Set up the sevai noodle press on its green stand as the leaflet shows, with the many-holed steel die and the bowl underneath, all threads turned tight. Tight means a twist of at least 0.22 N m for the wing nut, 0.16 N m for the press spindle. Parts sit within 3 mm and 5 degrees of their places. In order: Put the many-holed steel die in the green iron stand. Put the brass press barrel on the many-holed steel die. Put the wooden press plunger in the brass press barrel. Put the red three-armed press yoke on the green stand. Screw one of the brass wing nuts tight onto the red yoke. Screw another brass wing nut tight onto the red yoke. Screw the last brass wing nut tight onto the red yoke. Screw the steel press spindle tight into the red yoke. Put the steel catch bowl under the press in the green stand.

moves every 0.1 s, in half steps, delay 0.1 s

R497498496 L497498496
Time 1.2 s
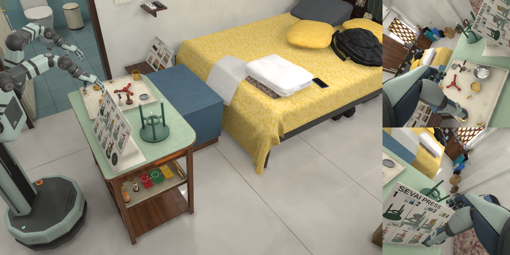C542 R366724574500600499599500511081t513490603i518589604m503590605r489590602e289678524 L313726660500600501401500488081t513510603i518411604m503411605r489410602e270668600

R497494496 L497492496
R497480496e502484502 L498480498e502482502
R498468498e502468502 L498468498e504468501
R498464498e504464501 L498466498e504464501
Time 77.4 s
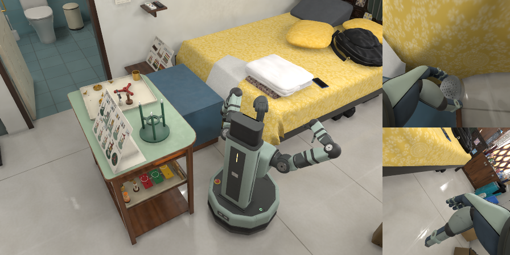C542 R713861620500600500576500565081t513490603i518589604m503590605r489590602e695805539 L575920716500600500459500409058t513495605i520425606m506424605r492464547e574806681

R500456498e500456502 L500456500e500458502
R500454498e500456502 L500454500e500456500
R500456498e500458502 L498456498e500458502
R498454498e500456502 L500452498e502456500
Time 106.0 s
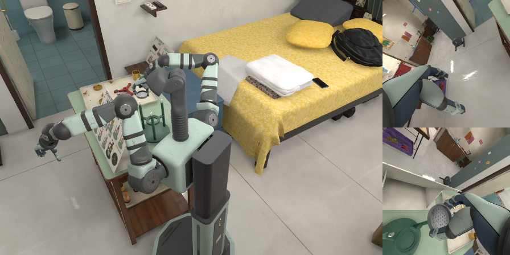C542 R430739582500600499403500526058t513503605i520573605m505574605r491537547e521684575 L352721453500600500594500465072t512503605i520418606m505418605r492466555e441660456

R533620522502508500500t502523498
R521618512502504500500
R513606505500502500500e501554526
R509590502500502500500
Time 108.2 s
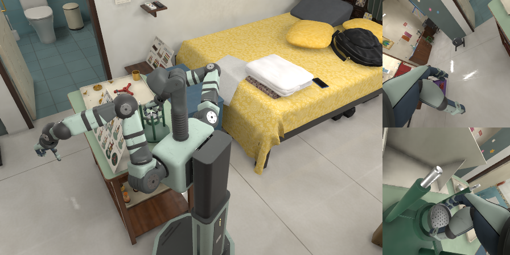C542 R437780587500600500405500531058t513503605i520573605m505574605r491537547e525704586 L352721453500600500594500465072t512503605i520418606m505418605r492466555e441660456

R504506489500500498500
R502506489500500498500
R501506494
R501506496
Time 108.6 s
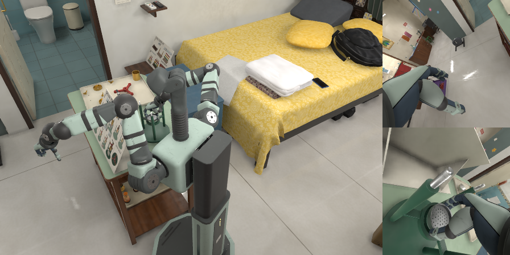C542 R438782585502600500405502531058t513503605i520573605m505574605r491537547e524704586 L352721453500600500594500465072t512503605i520418606m505418605r492466555e441660456

R502506498
R502506498
R502504498
R502504498
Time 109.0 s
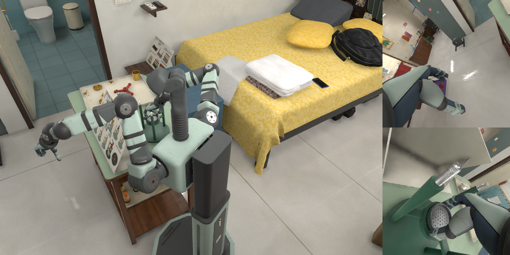C542 R438784585502600500405502531058t513503605i520573605m505574605r491537547e523705586 L352721453500600500594500465072t512503605i520418606m505418605r492466555e441660456

R502504498
R502506498
R502508498
R500498498500500500500
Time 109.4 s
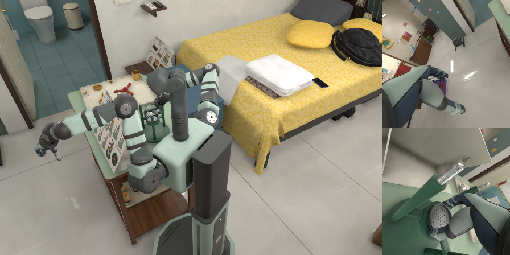C542 R438784585501600500405501531058t513503605i520573605m505574605r491537547e523705586 L352721453500600500594500465072t512503605i520418606m505418605r492466555e441660456

R502498498500500498500
hold
hold
hold
hold
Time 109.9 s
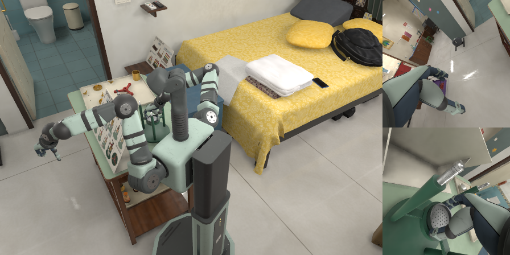C542 R438784585502600500405501531058t513503605i520573605m505574605r491537547e523705586 L352722453500600500594500465072t512503605i520418606m505418605r492466555e441660456

R504500497t501520499i499490500m500492499
R504502499t500508500i500496500m500497500
Rt500499500i500501500m500500501
Rm500501500
hold
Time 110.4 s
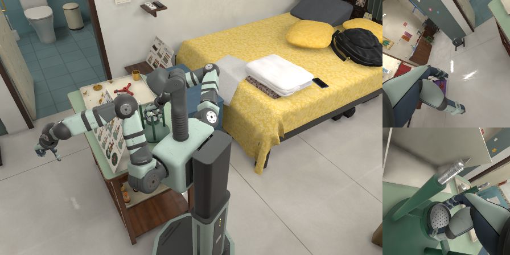C542 R438784585501600500405501531061t513501604i520574605m505575605r491537547e523705586 L352721453500600500594500465072t512503605i520418606m505418605r492466555e441660456

Rt500500501i500501500m500501500
Rt500498500i500502500m500503500
Rt500495500i500507500m500507500r500499502
Rt500494499i500508500m500510500r500498505
Rt499497500m500510500r500498506
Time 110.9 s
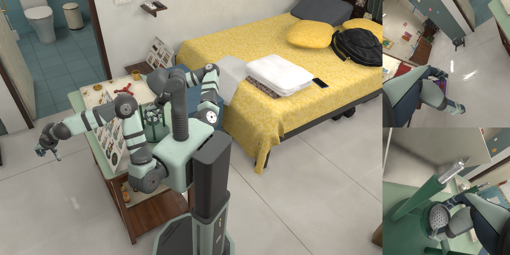C542 R438784585502600500405501531066t513499605i520577605m506577605r491536548e523705586 L352721453500600500594500465072t512503605i520418606m505418605r492466555e441660456

Ri500502500m499508500r500499505
Rm499500500r500499503
Rm500497500r500500502
hold
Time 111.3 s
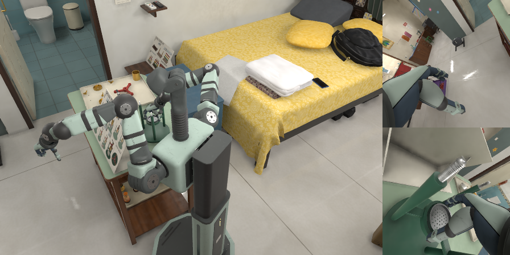C542 R438784586502600500405502531077t513495605i520583605m505587605r492534554e523705586 L352722453500600500594500465072t512503605i520418606m505418605r492466555e441660456

R502488498t500501500r500500501
R500466498
R500440498
R501414496
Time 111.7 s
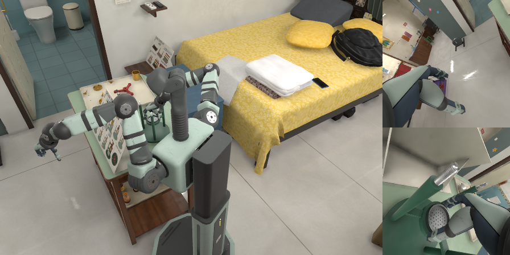C542 R438782586502600500405502531075t513496605i520583605m505583605r492534555e524704586 L352722453500600500594500465072t512503605i520418606m505418605r492466555e441660456

R501394496
R502378498
R504370499500502498500
R510368498500508500500e509452472
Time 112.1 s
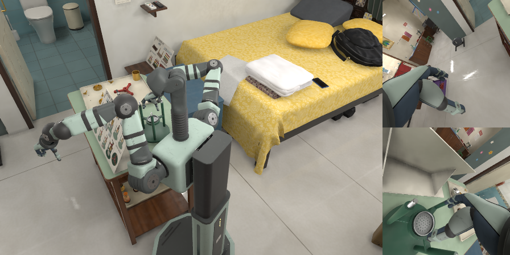C542 R438761586502600500405502531074t513496605i520583605m505583605r492534555e527696581 L352721453500600500594500465072t512503605i520418606m505418605r492466555e441660456

R520382496500518500500e509464476
R532406496500530500500e512476481
R540432498500536500500e513480483
R540452498500536502500
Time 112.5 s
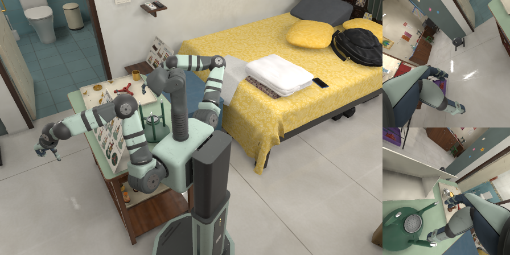C542 R442737585501600499410501543074t513496605i520583605m505583605r492534555e530688576 L352722453500600500594500465072t512503605i520418606m505418605r492466555e441660456

R534466497500532502500
R528476498500526500500
R518484498502516500500
R510492498
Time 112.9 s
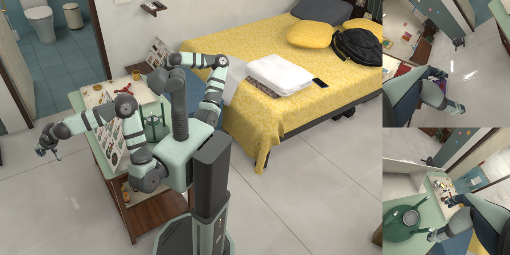C542 R449729586500600499422500562074t513496605i520583605m505583605r492534555e533685573 L352721453500600500594500465072t512503605i520418606m505418605r492466555e441660456

R504498497500502500500
hold
hold
B500501498
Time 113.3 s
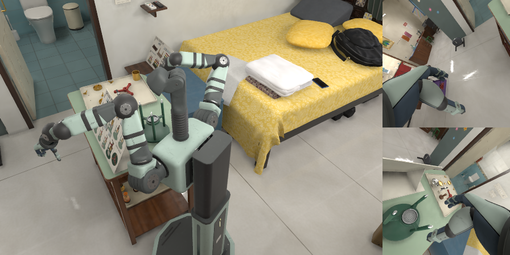C542 R450729586500600500424500565074t513496605i520583605m505583605r492534555e534684573 L352722453500600500594500465072t512503605i520418606m505418605r492466555e441660456

B500506494
B500512486
B500519478
B500525471
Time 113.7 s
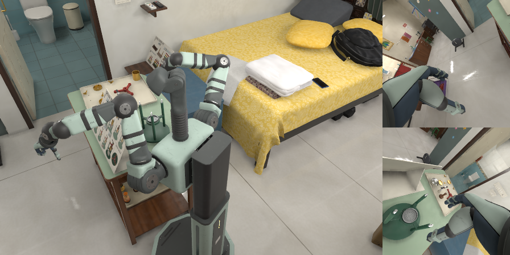C542 R451729585500600499425500566074t513496605i520583605m505583605r492534555e534684570 L351721454499600499593500463072t512503605i520418606m505418605r492466555e439660455

B501532464
B501538457
B501544450
B501549444
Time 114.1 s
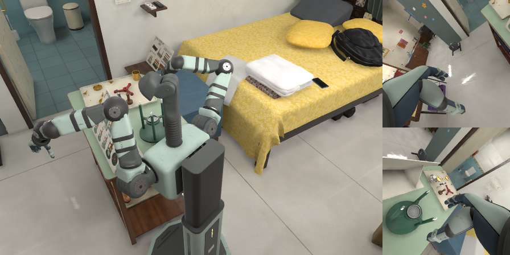C542 R456729579500600500432500573074t513496605i520583605m505583605r492534555e537684556 L343721459500600500589500454072t512503605i520418606m505418605r492466555e431660451

B502553439
B503558434
B504562429
R498498498 B504566424
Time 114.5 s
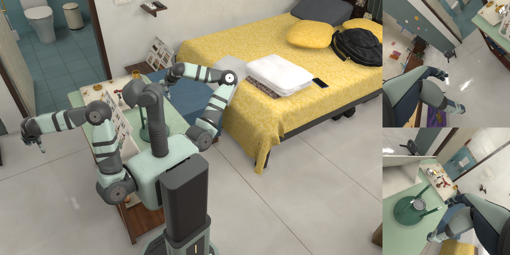C542 R463729567500600500446500584074t513496605i520583605m505583605r492534555e539684531 L331721468499600500580500440072t512503605i520418606m505418605r492466555e416660446

B504569420
B504572417
B505574415
B505575414
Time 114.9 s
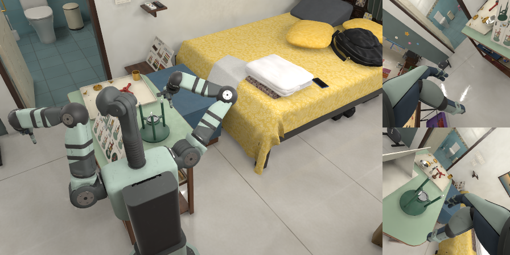C542 R469729551500600500466500594074t513496605i520583605m505583605r492534555e534684498 L318721485499600500564500423072t512503605i520418606m505418605r492466555e396660443

B505576413
B505576412
B505576412
B505575413
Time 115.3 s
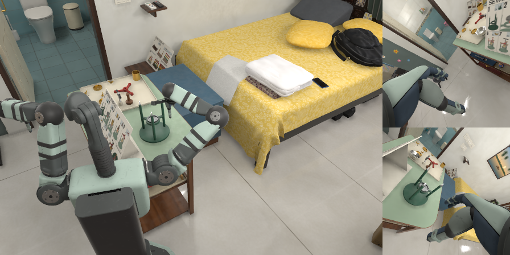C542 R471729532500600500491500600074t513496605i520583605m505583605r492534555e521684465 L308721506499600500543500410072t512503605i520418606m505418605r492466555e373660446

B505574415
B505572417
B504569420
B504566424
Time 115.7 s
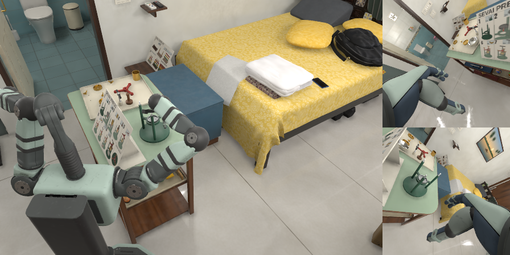C542 R468728514500600500515500599074t513496605i520583605m505583605r492534555e501684436 L304721528500600500519500402072t512503605i520418606m505418605r492466555e353660454

B503563428
B503559433
B502554438
B502549443
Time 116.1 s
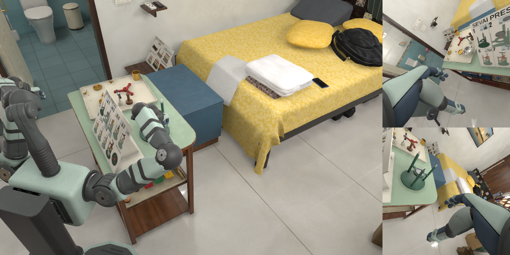C542 R462728499500600500536500593074t513496605i520583605m505583605r492534555e478684416 L305722547500600500498500400072t512503605i520418606m505418605r492466555e337660465

B502544449
B501538456
B501532463
B500526470
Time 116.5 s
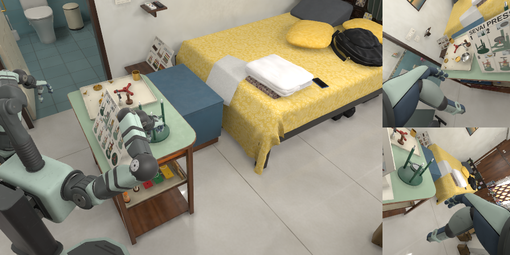C542 R456728490500600500549500587074t513496605i520583605m505583605r492534555e459684405 L308722561500600500483500401072t512503605i520418606m505418605r492466555e327660474

B500520477
B500513485
B500506493
B500504496
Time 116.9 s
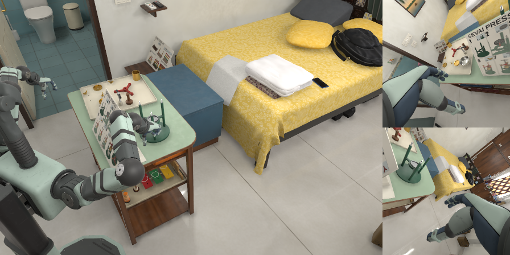C542 R453728485500600500556500583074t513496605i520583605m505583605r492534555e450684400 L310722567500600500476500403072t512503605i520418606m505418605r492466555e323660479

B499506493
B498513486
B497519479
B496526471
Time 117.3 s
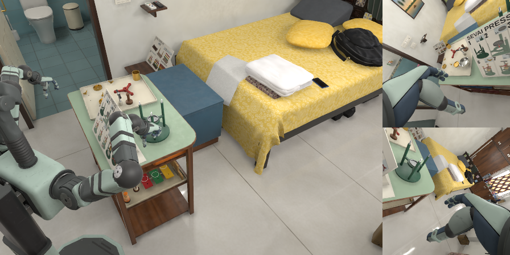C542 R453729483499600500557500582074t513496605i520583605m505583605r492534555e447684399 L312721568499600500474500403072t512503605i520418606m505418605r492466555e322660480

B495532465
B495538458
B495543452
B494548447
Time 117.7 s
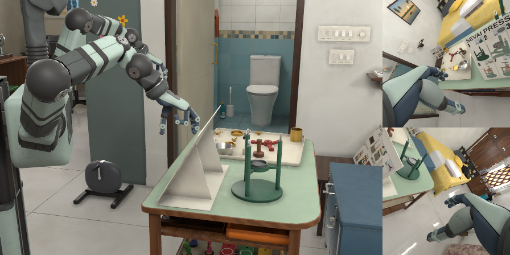C517 R489585524500600500600500509074t513496605i520583605m505583605r492534555e421541474 L462578687500600501410500457072t512503605i520418606m505418605r492466555e403517622

B494553442
B494558436
B493562431
B493566428
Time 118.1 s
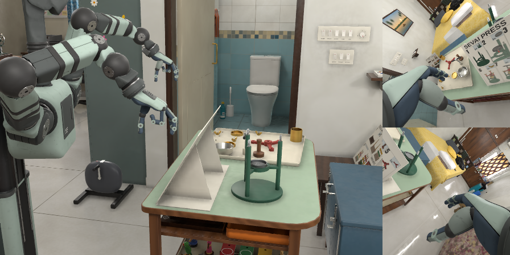C517 R473585525500600501600500493074t513496605i520583605m505583605r492534555e398541487 L474578690500600501404500473072t512503605i520418606m505418605r492466555e404517636

B493569425
B493571421
B493573419
B493575417
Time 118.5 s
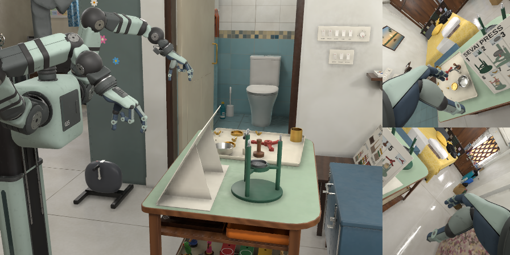C517 R453585532500600500596500471074t513496605i520583605m505583605r492534555e371541510 L489578692500600500400500494072t512503605i520418606m505418605r492466555e410517654

B493577416
B493577415
B493577415
B493576416
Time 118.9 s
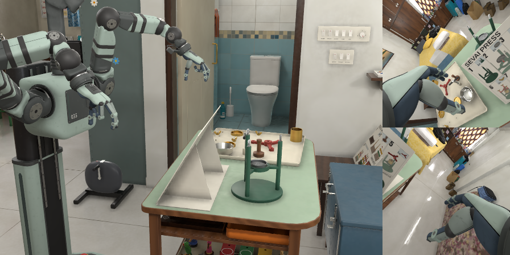C517 R433585543500600501586500449074t513496605i520583605m505583605r492534555e348541542 L506578690500600500402500518072t512503605i520418606m505418605r492466555e420517673

B493575418
B493573419
B493571421
B493568424
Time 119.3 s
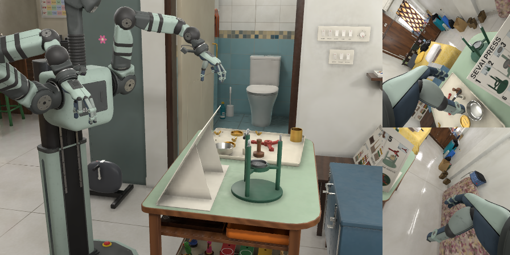C517 R416585559500600500571500430074t513496605i520583605m505583605r492534555e334541578 L523578685500600500409500541072t512503605i520418606m505418605r492466555e435517688

B493565428
B494562432
B494558437
B494553442
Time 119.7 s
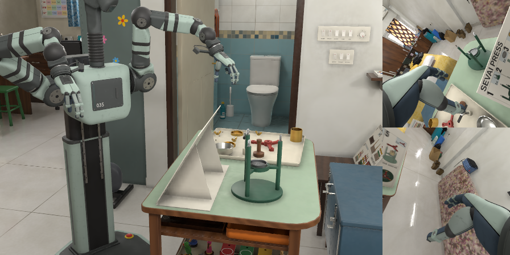C517 R405585576500600500555500417074t513496605i520583605m505583605r492534555e328541612 L536578676500600500420500560072t512503605i520418606m505418605r492466555e450517698

B494548447
B495542453
B495537459
B496531465
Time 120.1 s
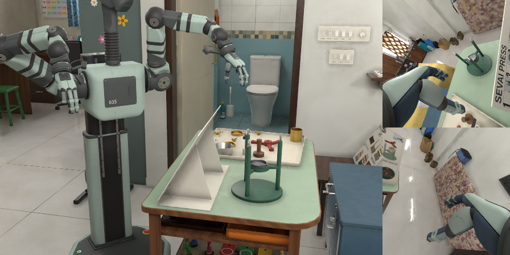C517 R400585590500600500541500409074t513496605i520583605m505583605r492534555e329541637 L544578669500600500430500571072t512503605i520418606m505418605r492466555e463517703

B496525472
B497519479
B498513486
B499506493
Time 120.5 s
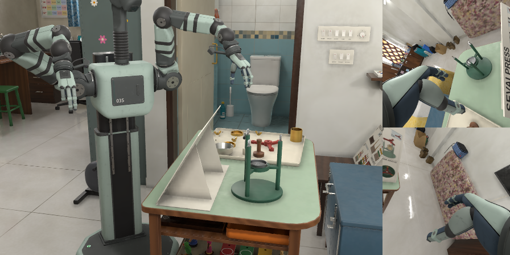C517 R397585598500600500533500406074t513496605i520583605m505583605r492534555e331541651 L548578664500600500436500577072t512503605i520418606m505418605r492466555e470517705

hold
hold
hold
hold
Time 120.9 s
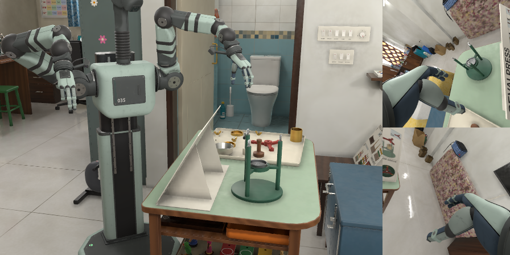C517 R397585599500600500532500405074t513496605i520583605m505583605r492534555e331541653 L548578663500600500437500578072t512503605i520418606m505418605r492466555e471517706

hold
hold
hold
hold
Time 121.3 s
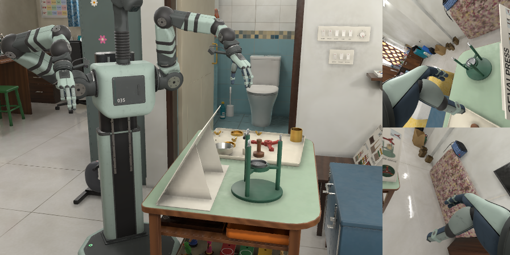C517 R397585599500600500532500405074t513496605i520583605m505583605r492534555e331541653 L548578663500600500437500578072t512503605i520418606m505418605r492466555e471517706

L519498522500490500500t500499500i500501500m500502500
L540502547500478500500t500496501
L562514572500468500500t500488501i500505501m500505500r500500498
L577530586500460500500t500501500i500499500m501500500r499500500
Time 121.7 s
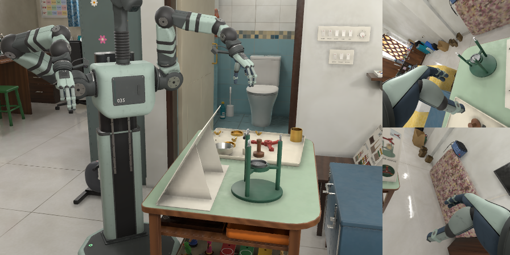C517 R396585599500600500532500405074t513496605i520583605m505583605r492534555e331541653 L553578669500600500430500571068t513501605i520419606m505420605r492466555e472517706

L584540594500456500500t500494500i500503500m500504500r500500499
L585544595500456500500t500506499i500499499m500498500r500500501
L585546595500456500500t500504499
L584546594500456500500
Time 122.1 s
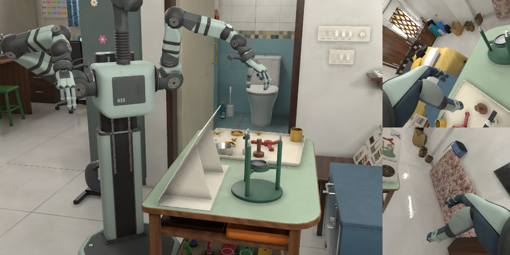C517 R397585599500600500532500405074t513496605i520583605m505583605r492534555e331541653 L571587688500600500411500547064t513498605i520421606m505421605r492466555e482517706

L582548593500458500500
L582550593500458500500e578526495
L580552591501458498500
L580554591501458498500
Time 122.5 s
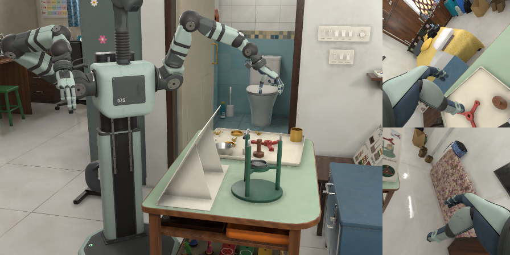C517 R397585599500600500532500405074t513496605i520583605m505583605r492534555e331541653 L588597707499600500402499517069t512502604i520420605m505420605r492466555e497521707

L579556590500458500500
L579558590498458499500
L578562587499458497500
L577564586501458498500
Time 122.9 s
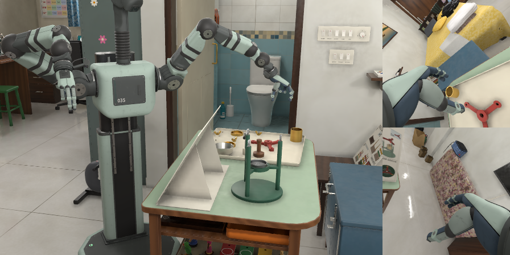C517 R397585599500600500532500405074t513496605i520583605m505583605r492534555e331541653 L604609726499600500401499487069t512502604i520420605m505420605r492466555e515529710

L574568582500460500500
L571572580500462500500
L568578578501464498500
L561582571501468498500
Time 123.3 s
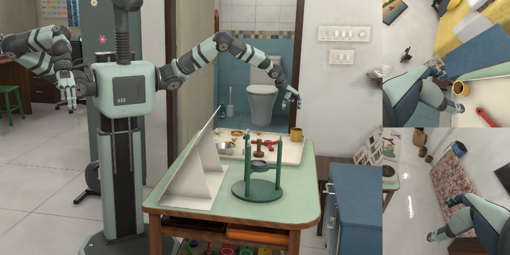C517 R397585599500600500532500405074t513496605i520583605m505583605r492534555e331541653 L620624743499600500408499460069t512502604i520420605m505420605r492466555e532543717

L548582554500474500500
L533576537498482499500
L517560521499488497500
L507546512
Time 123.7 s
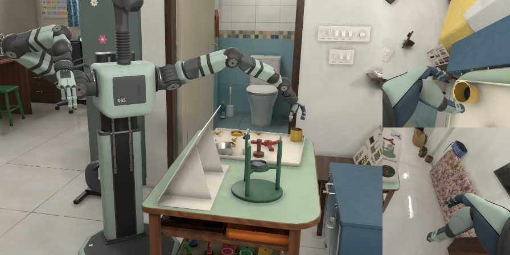C517 R397585599500600500532500405074t513496605i520583605m505583605r492534555e331541653 L629641754499600500417499445069t512502604i520420605m505420605r492466555e543561725

L501528503
L497514501500500500500
L497506501
hold
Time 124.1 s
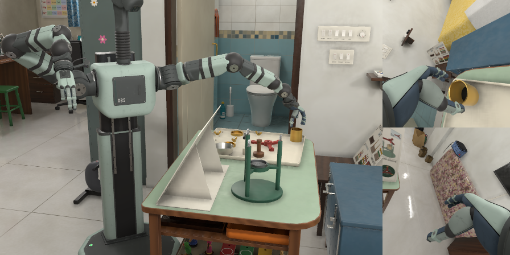C517 R397585599500600500532500405074t513496605i520583605m505583605r492534555e331541653 L630647754500600500418500443069t512502604i520420605m505420605r492466555e545567726

hold
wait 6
L496496499
hold
hold
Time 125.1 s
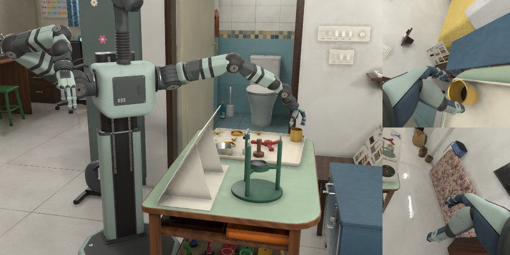C517 R397585599500600500532500405074t513496605i520583605m505583605r492534555e331541653 L630647754500600500418500443069t512502604i520420605m505420605r492466555e545567726

L497498501
hold
L497500501
L499514502
L498530503
L498536503
